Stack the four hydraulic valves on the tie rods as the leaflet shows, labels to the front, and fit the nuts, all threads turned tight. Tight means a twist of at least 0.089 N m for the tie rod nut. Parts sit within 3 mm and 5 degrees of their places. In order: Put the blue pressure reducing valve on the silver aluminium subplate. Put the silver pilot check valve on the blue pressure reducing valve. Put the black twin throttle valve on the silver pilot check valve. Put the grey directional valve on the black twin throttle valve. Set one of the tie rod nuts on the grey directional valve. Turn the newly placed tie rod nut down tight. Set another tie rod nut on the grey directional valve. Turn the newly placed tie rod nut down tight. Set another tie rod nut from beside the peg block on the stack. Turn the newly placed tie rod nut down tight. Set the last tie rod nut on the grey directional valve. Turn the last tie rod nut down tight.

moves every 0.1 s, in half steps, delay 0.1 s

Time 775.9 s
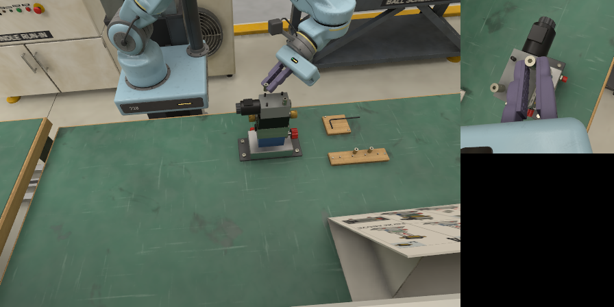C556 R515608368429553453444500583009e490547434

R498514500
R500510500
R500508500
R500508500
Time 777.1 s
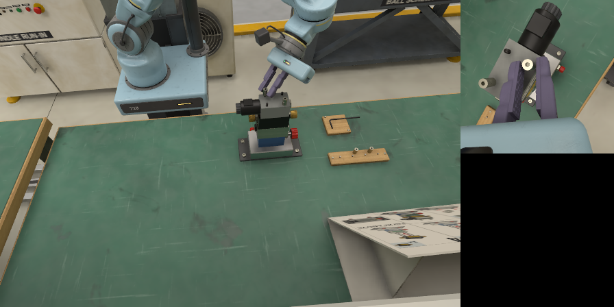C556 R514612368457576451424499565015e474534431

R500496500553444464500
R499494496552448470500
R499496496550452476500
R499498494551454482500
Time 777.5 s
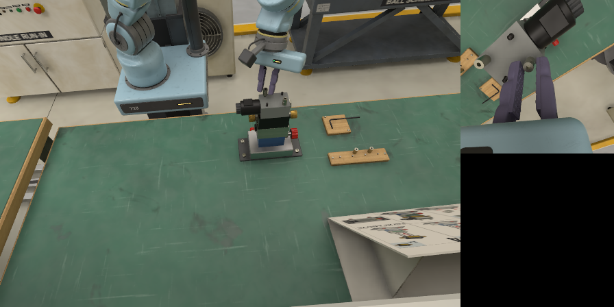C556 R514611368491597476405499530015e457527422

R499498494550456488485
R503500497535468491500
R505500497515486495500
hold
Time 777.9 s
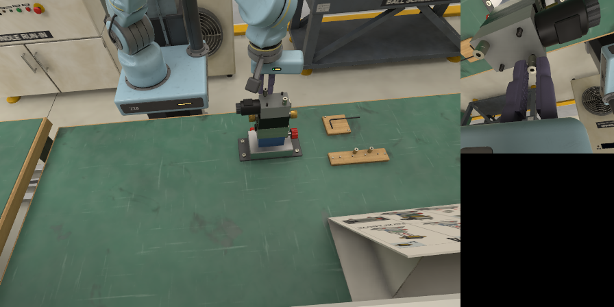C556 R514611367500600499400501508010e454528413

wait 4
R500500498
hold
hold
R500502500502546500500
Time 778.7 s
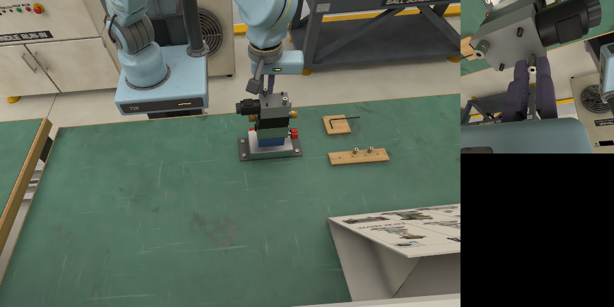C556 R514611367500600500400500508009e454528413

R502502502502590500500e516500520
R503502503500606500500
R503502503500608500500
R503502503502606500500
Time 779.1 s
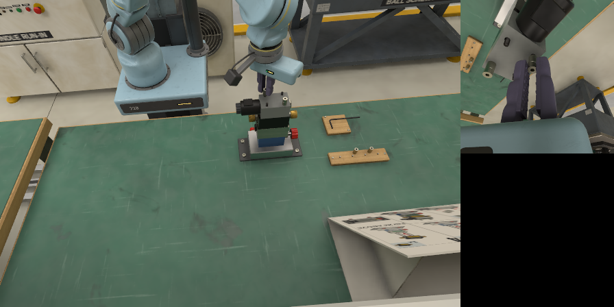C556 R515611368501600500432500573009e457528417

R504502501502606500500
R504502501502606500500
R504502501502606500500e524506522
R504502499502608500500
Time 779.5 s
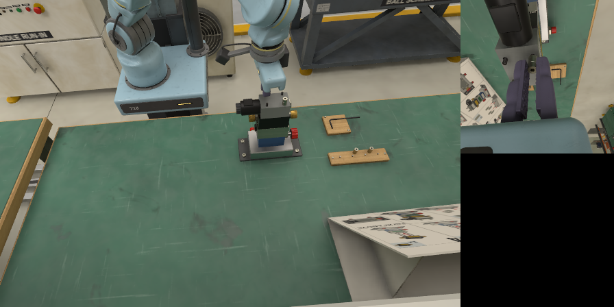C556 R515611368501600500506500600009e461529421

R504502499502610502500
R505502497502610500500
R505502497502610500500
R503502497502612500500e528512521
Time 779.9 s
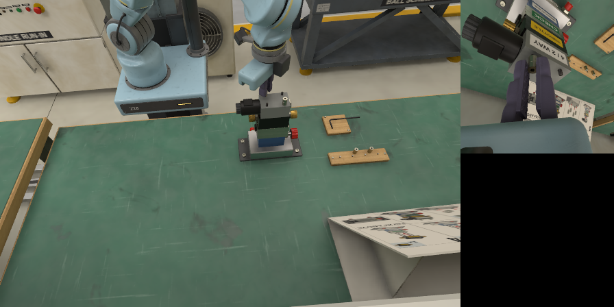C556 R516611368500600500579500562009e466530425

R503502497502614500500
R501504496502616500500
R501504496502616500500
R499504496502618500500e536518524
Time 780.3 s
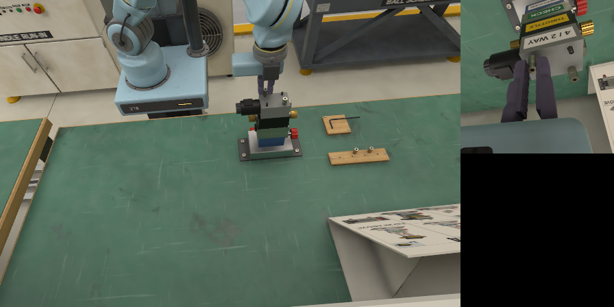C556 R516611366500600500595500469009e472533429

R499504496502616498500
R499504496502618500500
R497504497502616500500e539526527
R497504497500618500500
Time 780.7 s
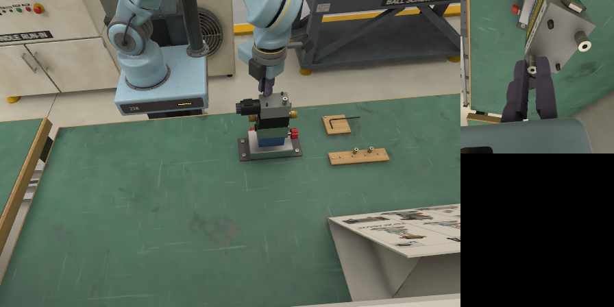C556 R516611366500600500534500406009e480538435

R496504499500616500500
R496504499500608500500
R497504495500570500500
R499504494500516500510
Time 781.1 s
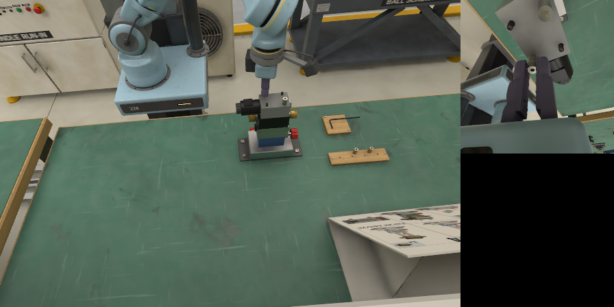C556 R515611366500600500472500404009e487543440

R504506493500454500506
R507508495500406500500e473478476
R506502501498384498500e465472474
R507500504498382498500
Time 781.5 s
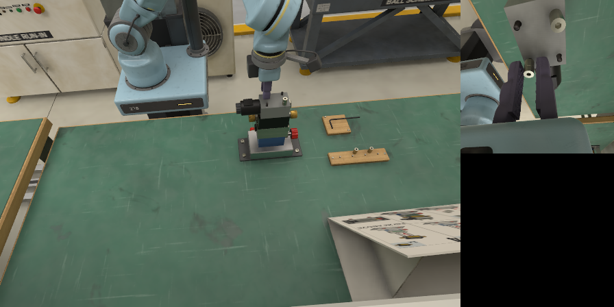C556 R516612365500600500530500404015e482539436

R505498503500382500500
R505498505500384500500
R505500507498384500500
R503500507498384500500
